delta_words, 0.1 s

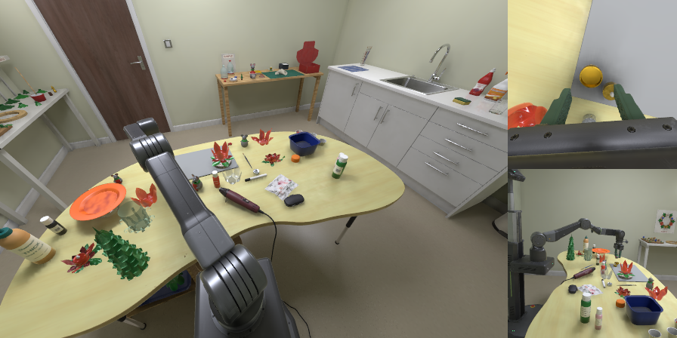R -494 632 761, 0 100 0, 72 0 69, 60. Base. Camera 738, 0 66 75, 100 0 0

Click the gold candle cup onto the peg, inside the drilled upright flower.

R left 4 down 8 near 2 ccw 1 B500500500
